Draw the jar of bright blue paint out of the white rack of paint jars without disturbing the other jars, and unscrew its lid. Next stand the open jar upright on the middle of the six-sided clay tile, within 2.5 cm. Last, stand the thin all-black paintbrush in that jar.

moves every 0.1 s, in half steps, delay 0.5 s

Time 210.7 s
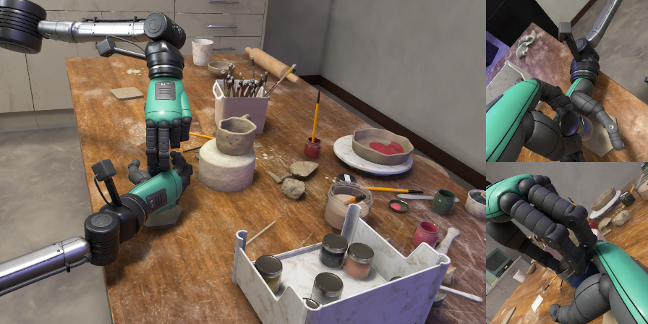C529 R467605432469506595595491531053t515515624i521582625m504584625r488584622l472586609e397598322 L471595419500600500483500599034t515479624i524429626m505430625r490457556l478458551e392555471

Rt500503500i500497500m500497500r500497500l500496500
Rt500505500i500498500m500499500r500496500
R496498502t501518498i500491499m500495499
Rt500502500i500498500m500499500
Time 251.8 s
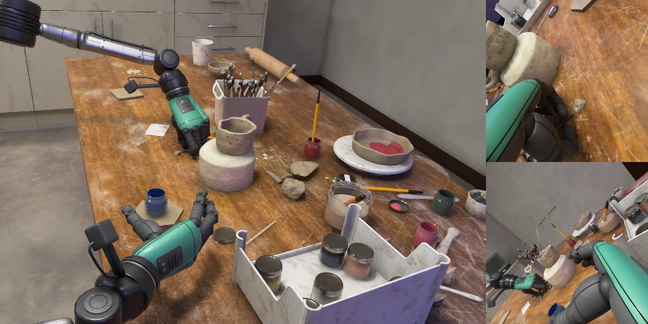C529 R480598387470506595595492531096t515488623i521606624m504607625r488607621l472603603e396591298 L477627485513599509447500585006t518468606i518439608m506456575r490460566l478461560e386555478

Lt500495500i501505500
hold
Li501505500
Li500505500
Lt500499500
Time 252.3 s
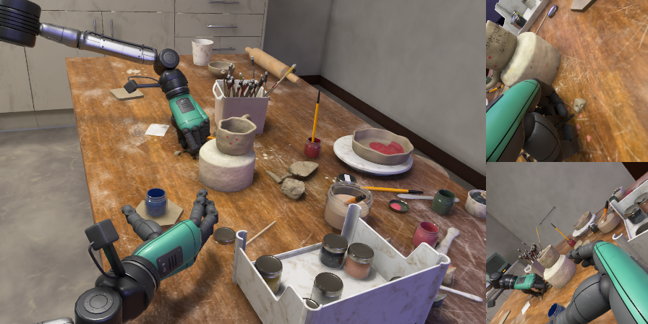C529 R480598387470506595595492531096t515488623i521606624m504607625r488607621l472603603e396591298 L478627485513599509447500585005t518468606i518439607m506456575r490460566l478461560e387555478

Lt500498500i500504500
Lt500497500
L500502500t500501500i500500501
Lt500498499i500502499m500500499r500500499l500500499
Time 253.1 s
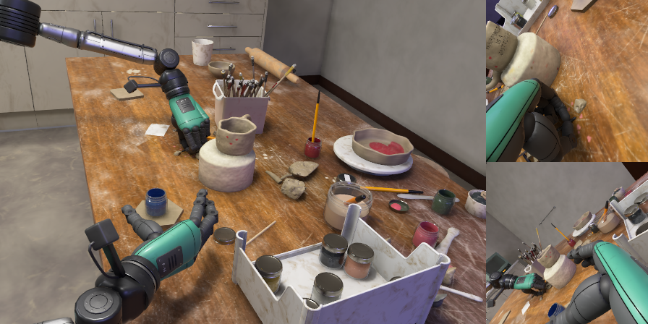C529 R480598387470506595595492531096t515488623i521606624m504607625r488607621l472603603e396591298 L478627485513599509447500585000t518463606i519447608m506456574r490460566l478461560e387555478

Lm500500497r500500497l500500498
Lm500500497r500500497l500500498
hold
Lm500500497r500499498l500499498
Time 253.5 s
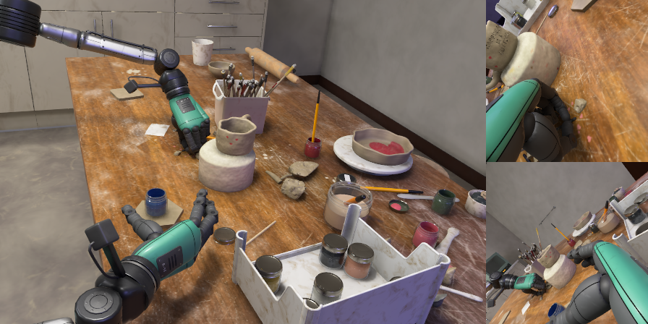C529 R480598387470506595595492531096t515488623i521606624m504607625r488607621l472603603e396591298 L478627485513599509447500585000t518462606i520447608m506456571r490460563l479461557e387555478

hold
hold
Lm500499499r499499499l500499499
hold
hold
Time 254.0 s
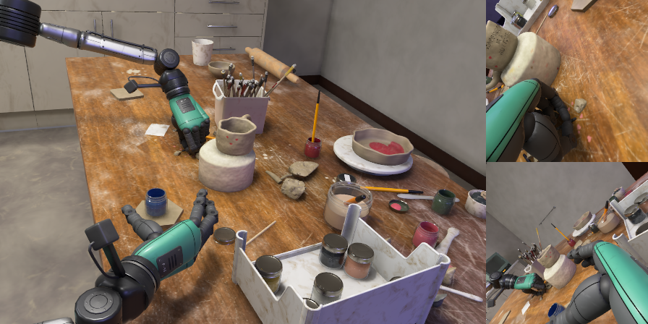C529 R480598387470506595595492531096t515488623i521606624m504607625r488607621l472603603e396591298 L478627485513599509447500585000t518462606i520447608m506456566r491459559l479460553e387555478

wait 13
L500492500
L498484500
L498476500
L498474500
L496462496
L488452493
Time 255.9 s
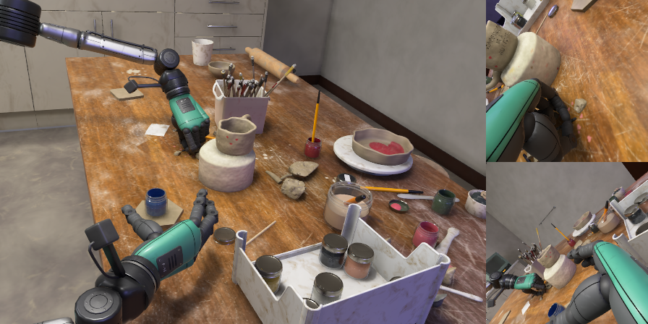C529 R480598387470506595595492531096t515488623i521606624m504607625r488607621l472603603e396591298 L478627485513599509447500585000t518462606i520448608m506455565r490458558l478459552e386555478

L469442482
L452440468496498500500
L451440456490492503500
L465442451482486505500e455478533
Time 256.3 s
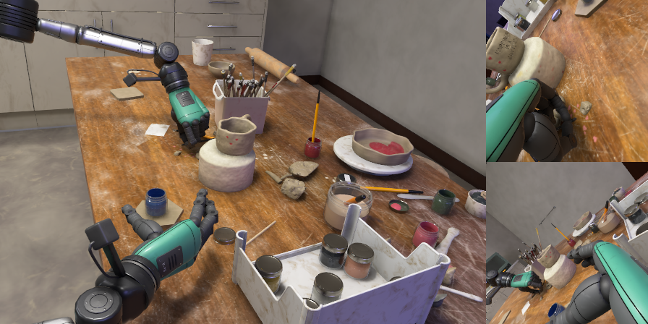C529 R480598387470506595595492531096t515488623i521606624m504607625r488607621l472603603e396591298 L477621485513599509447499585000t518462606i520448608m506455565r490458558l478459552e383553482

L488450451473482508500e479484516
L503462454469478508500
L513470457469478508500
L515472459469478508500
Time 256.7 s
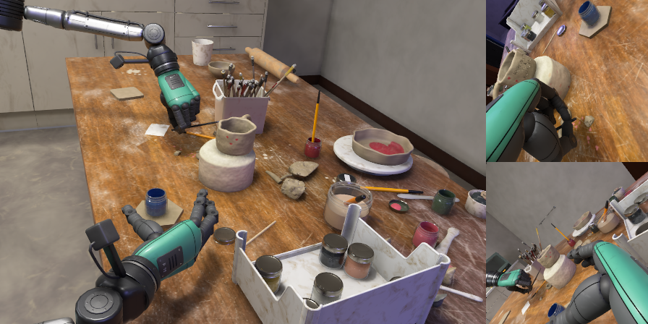C529 R480598387470506595595492531096t515488623i521606624m504607625r488607621l472603603e396591298 L469609479513599507445501584000t518462606i520448608m506455565r490458558l478459552e370550492

L513472459469478508500
L511472459469476508500
L513472457469476508500
L513472459469478508500
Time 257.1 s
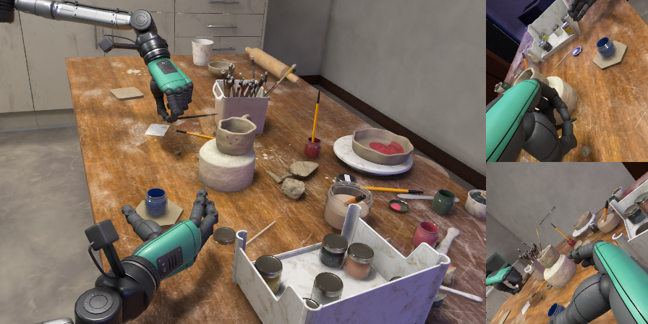C529 R480598387470506595595492531096t515488623i521606624m504607625r488607621l472603603e396591298 L468600469507599489433513573000t518462606i520448608m506455565r490458558l478459552e368548495

L513472459471478508500
L511474459471476508500
L511474457469476508500
L511474457469478508500e494500502
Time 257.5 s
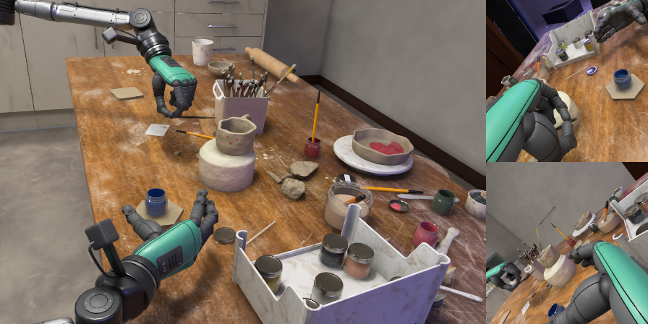C529 R480598387470506595595492531096t515488623i521606624m504607625r488607621l472603603e396591298 L471593458505594466419524554000t518462606i520448608m506455565r490458558l478459552e368550494

L511474457469478508500
L509476457471478506500t501496498r500499500
L507478456471476506500
L505480456469476508500
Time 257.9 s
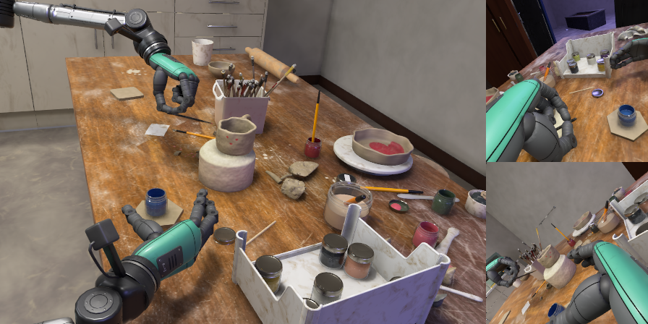C529 R480598387470506595595492531096t515488623i521606624m504607625r488607621l472603603e396591298 L474588449506586450411527536000t518462606i520448608m506455565r490458558l478459552e367551494

L503480454469478508500
L504480452469478508500
L504480452469478508500
L501484454471478508500
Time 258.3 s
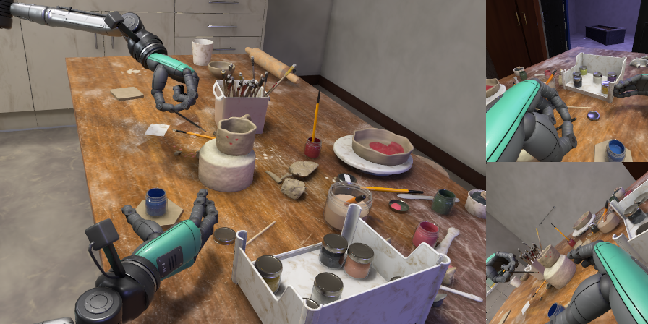C529 R480598387470506595595492531096t515488623i521606624m504607625r488607621l472603603e396591298 L476582438512573432405527512000t518462606i520448608m506455565r490458558l478459552e366551494

L501486464477482506500e509462509
L500490472484486505500
L498492474486490503500
L496490468484494503500e532418498
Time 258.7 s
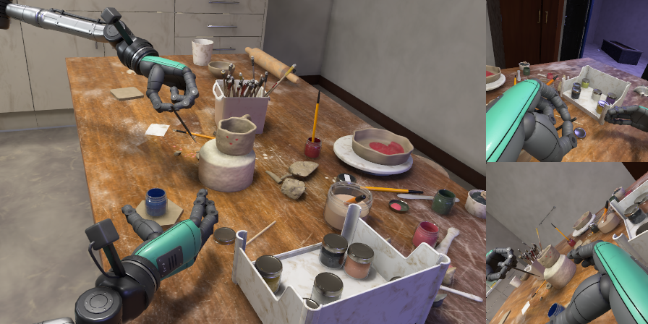C529 R480598387470506595595492531096t515488623i521606624m504607625r488607621l472603603e396591298 L477578428520557421403521491000t518462606i520448608m506455565r490458558l478459552e365551495

L498490468482490505500e543388489
L500488468477480506500e550392476
L501492462475474510500
L499490456473476510500
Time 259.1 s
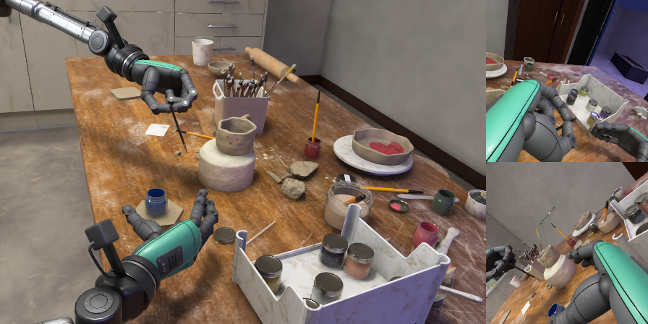C529 R480598387470506595595492531096t515488623i521606624m504607625r488607621l472603603e396591298 L477576422526549417404517480000t518462606i520448608m506455565r490458558l478459552e368541496

L497494456473478508500
L495504458473478508500
L496516472479484507500
L495528490490492503500
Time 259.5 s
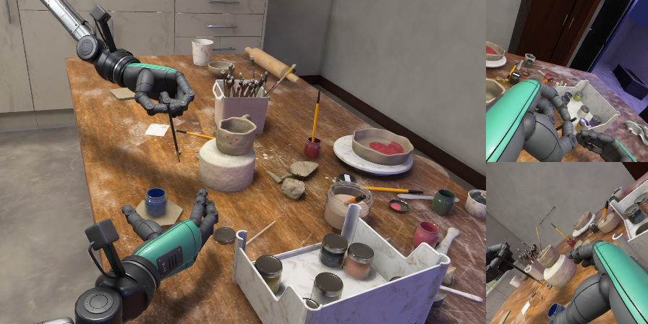C529 R480598387470506595595492531096t515488623i521606624m504607625r488607621l472603603e396591298 L477572413536535413407507464000t518462606i520448608m506455565r490458558l478459552e378521492

L496526502
L498514506
hold
hold
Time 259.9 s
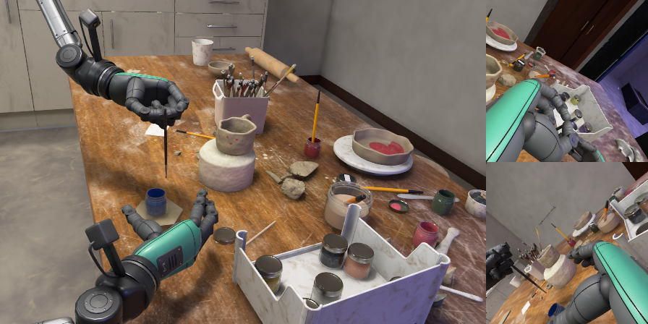C529 R480598387470506595595492531096t515488623i521606624m504607625r488607621l472603603e396591298 L477573406545523414412496452000t518462606i520448608m506455565r490458558l478459552e384520487

hold
hold
hold
hold
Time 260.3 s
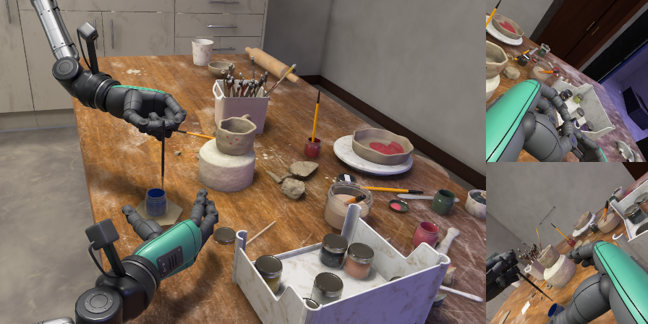C529 R480598387470506595595492531096t515488623i521606624m504607625r488607621l472603603e396591298 L476576407546522414413495452000t518462606i520448608m506455565r490458558l478459552e384523488

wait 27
L492502505
L485506513
L483512517
L485518515
L491526507
L498530502
L500532500e506516496
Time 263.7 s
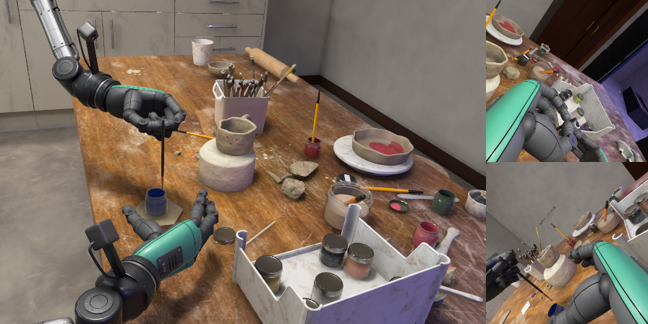C529 R480598387470506595595492531096t515488623i521606624m504607625r488607621l472603603e396591298 L475577408546523414413495452000t518462606i520448608m506455565r490458558l478459552e382524489

L500530502
L498532504
L498528504
L498524504
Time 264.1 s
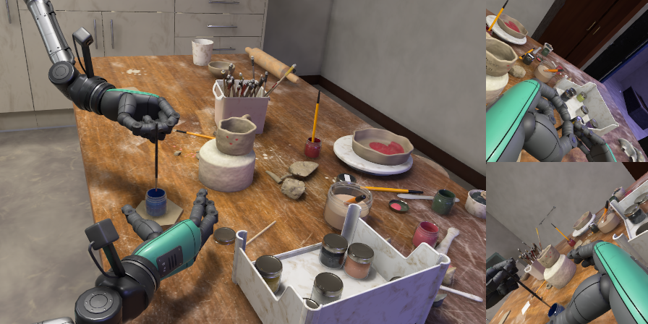C529 R480598387470506595595492531096t515488623i521606624m504607625r488607621l472603603e396591298 L473581410546522414413495452000t518462606i520448608m506455565r490458558l478459552e381528490

L500518504
L500510502
hold
hold
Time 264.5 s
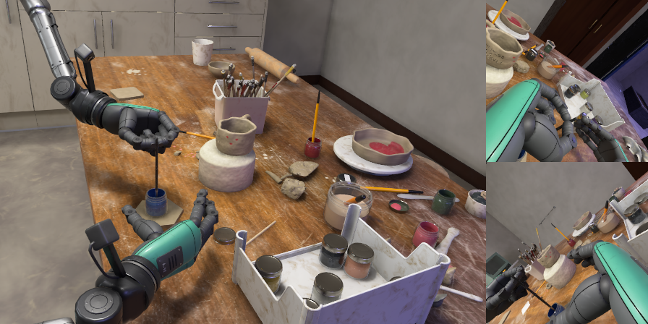C529 R480598387470506595595492531096t515488623i521606624m504607625r488607621l472603603e396591298 L473589410546523414413495452000t518462606i520448608m506455565r490458558l478459552e382532489

hold
hold
L500500500
Lt501497499i500503499
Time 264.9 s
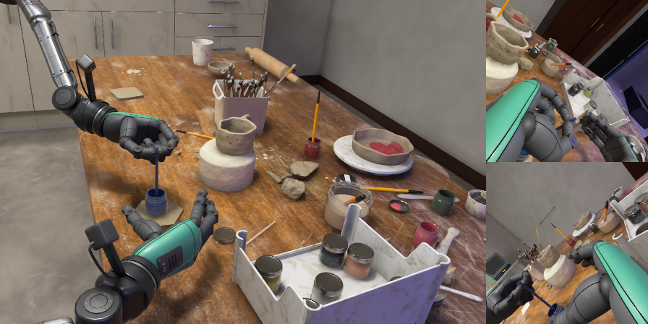C529 R480598387470506595595492531096t515488623i521606624m504607625r488607621l472603603e396591298 L473591411546522414413495452000t518462606i520448608m506455565r490458558l478459552e382534489

Lt500499500i500501500
Lt500501500i500499500
Lt500502500i500498500
Lt500503500i500497500
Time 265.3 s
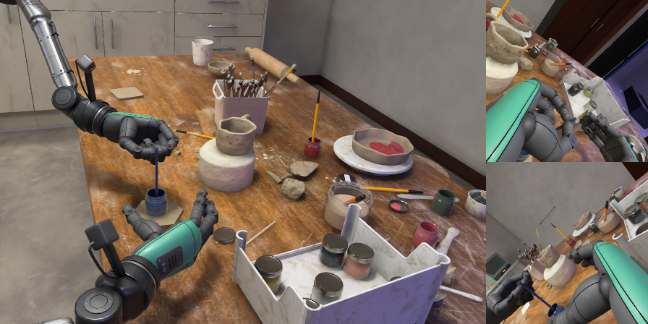C529 R480598387470506595595492531096t515488623i521606624m504607625r488607621l472603603e396591298 L473591411546523414413495452000t518462606i520448608m506455565r490458558l478459552e382534489

Lt500507501i499491500m500501504r500500502l500501502
Lm500501506r500500504l501503503
Lt500503500m500501507r500502506l501502505
Lm500500505
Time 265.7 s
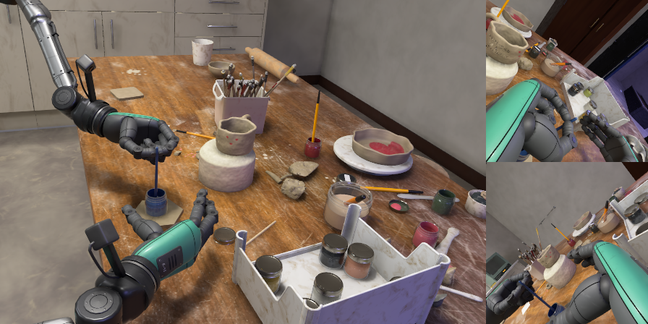C529 R480598387470506595595492531096t515488623i521606624m504607625r488607621l472603603e396591298 L473591411546523414413495452000t518463606i519447608m506455565r490458558l478459552e382534489

Lm500500503r500502503l500500503
L498498502t500502500i499497500r500500502
L493496510t499508500i498491500m500500501r500500502l500500502
L489494519t498511499i498488499e477502516
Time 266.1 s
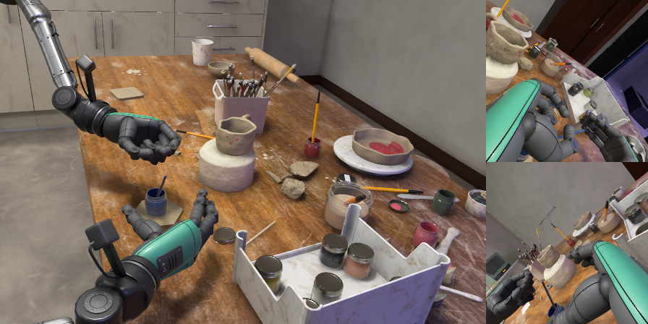C529 R480598387470506595595492531096t515488623i521606624m504607625r488607621l472603603e396591298 L473591411546523414413495452007t518469607i519439608m506456570r490458561l479461555e382534489

L486492527t499509500e466510522
L484490531e462506523
L482486533i500499500
L479482537
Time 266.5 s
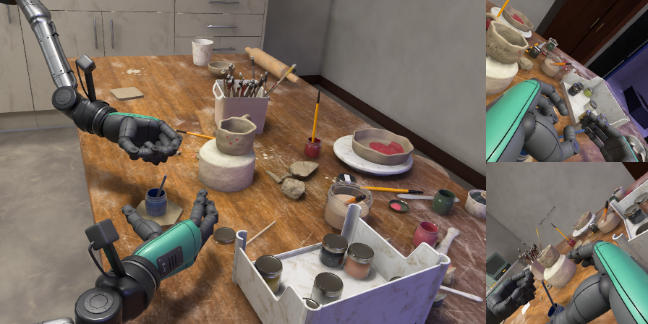C529 R480598387470506595595492531096t515488623i521606624m504607625r488607621l472603603e396591298 L473591411546523414413495452009t518470607i518436608m506456574r490460565l479461558e381533490

L475476542
L475474544
L477474540
L482480533
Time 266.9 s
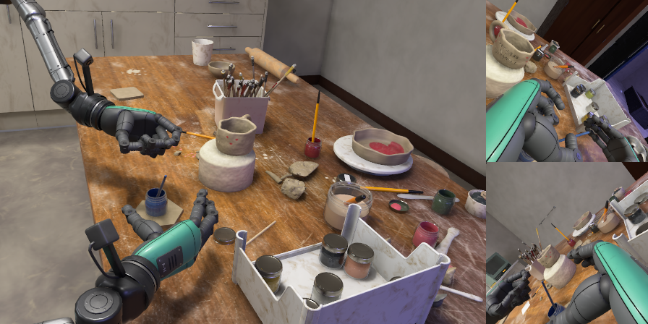C529 R480598387470506595595492531096t515488623i521606624m504607625r488607621l472603603e396591298 L469589418546523414413495452025t517481607i516425607m506456574r490460566l479461559e373534494

L491488517
hold
hold
L500500500
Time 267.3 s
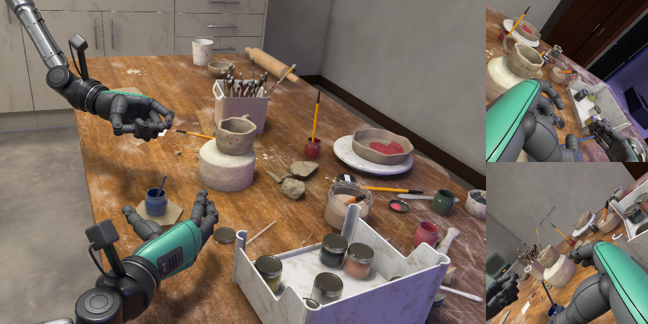C529 R480598387470506595595492531096t515488623i521606624m504607625r488607621l472603603e396591298 L465585426546523414413495451025t517481607i516425607m506456574r490460566l479461559e363532500

hold
hold
hold
hold
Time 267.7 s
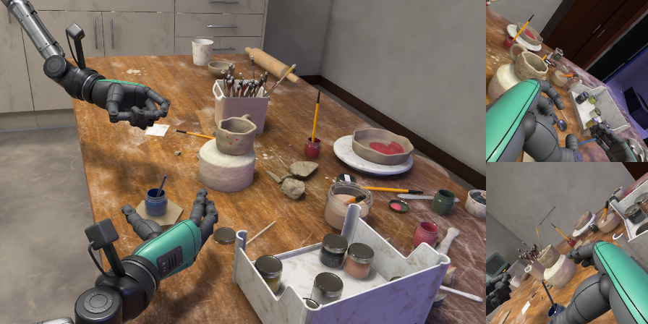C529 R480598387470506595595492531096t515488623i521606624m504607625r488607621l472603603e396591298 L463583429546523414413495452025t517481607i516425607m506456574r490460566l479461559e360531501

hold
hold
hold
hold
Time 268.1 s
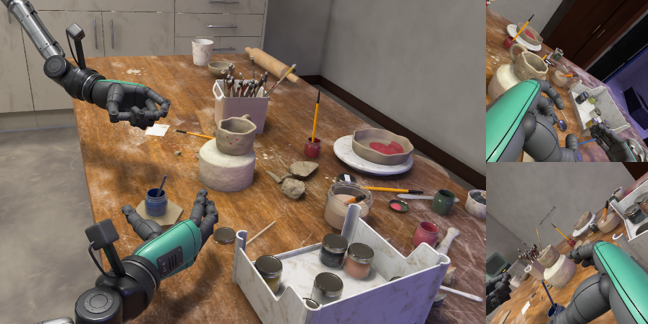C529 R480598387470506595595492531096t515488623i521606624m504607625r488607621l472603603e396591298 L463583429546523414413495452025t517481607i516425607m506456574r490460566l479461559e360531501

hold
hold
hold
hold
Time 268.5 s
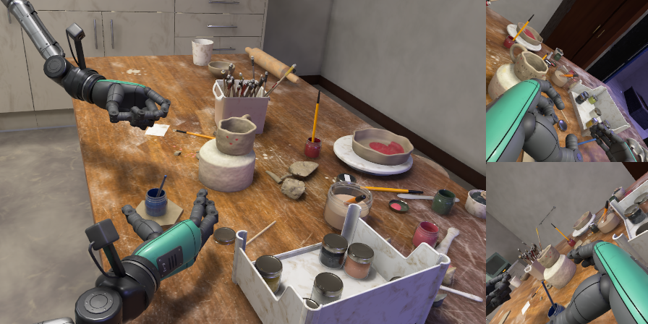C529 R480598387470506595595492531096t515488623i521606624m504607625r488607621l472603603e396591298 L463583429546523414413495452025t517481607i516425607m506456574r490460566l479461559e360531501

hold
hold
hold
hold
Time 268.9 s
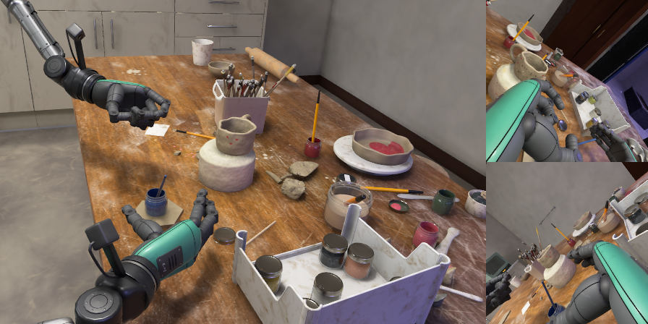C529 R480598387470506595595492531096t515488623i521606624m504607625r488607621l472603603e396591298 L463583429546523414413495452025t517481607i516425607m506456574r490460566l479461559e360531501

hold
hold
hold
hold
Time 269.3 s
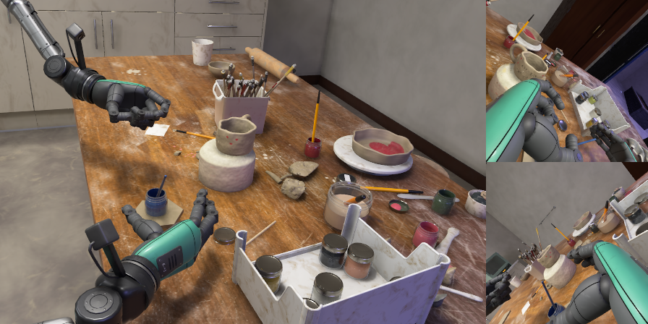C529 R480598387470506595595492531096t515488623i521606624m504607625r488607621l472603603e396591298 L463583429546523414413495452025t517481607i516425607m506456574r490460566l479461559e360531501

hold
hold
hold
hold
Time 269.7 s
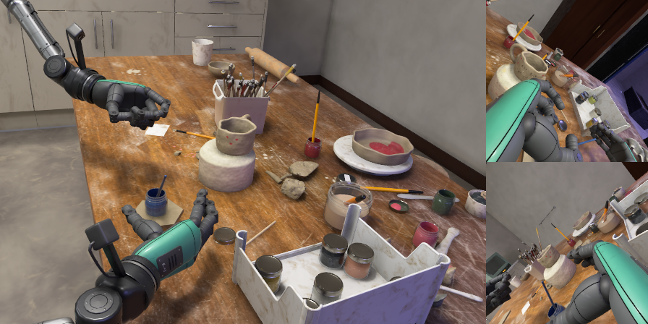C529 R480598387470506595595492531096t515488623i521606624m504607625r488607621l472603603e396591298 L463583429546523414413495452025t517481607i516425607m506456574r490460566l479461559e360531501

hold
hold
hold
hold
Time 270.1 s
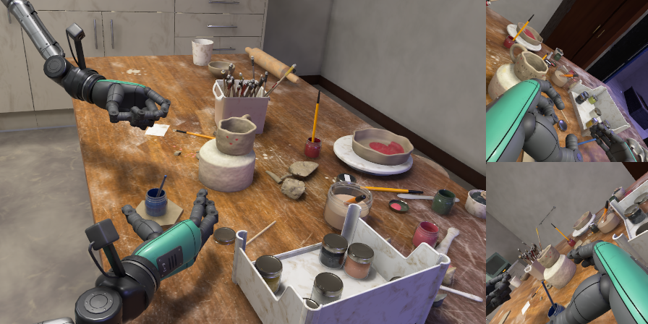C529 R480598387470506595595492531096t515488623i521606624m504607625r488607621l472603603e396591298 L463583429546523414413495452025t517481607i516425607m506456574r490460566l479461559e360531501

done
